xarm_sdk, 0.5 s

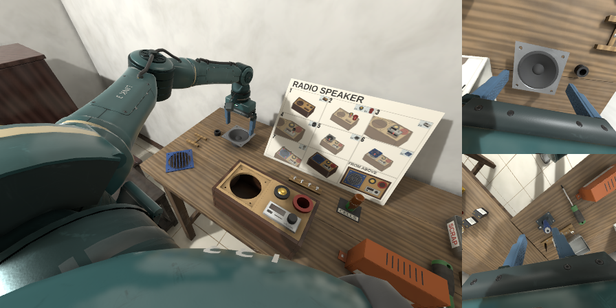R 334 -435 1063, 1 0 -100, 36 93 1, 49. L 587 382 887, 0 0 -100, 5 100 0, 110. Base. Head 37 45. Camera 94 49 1320, 56 43 -71, 61 -80 0
right.set_servo_cartesian([334.2, -435.0, 1063.3, 179.6, 0.3, 158.7])
right.set_gripper_position(377)
left.set_servo_cartesian([586.6, 381.6, 886.7, 179.9, 0.1, 177.0])
left.set_gripper_position(850)
base.move(0.0, 0.0, 0.0)
head.move(37.3, 45.0)

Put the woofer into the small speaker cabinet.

right.set_servo_cartesian([334.3, -435.0, 1063.2, 179.6, 0.3, 158.7])
left.set_servo_cartesian([580.3, 378.5, 864.5, 179.8, 0.2, 177.9])
base.move(0.1, -0.1, 0.0)
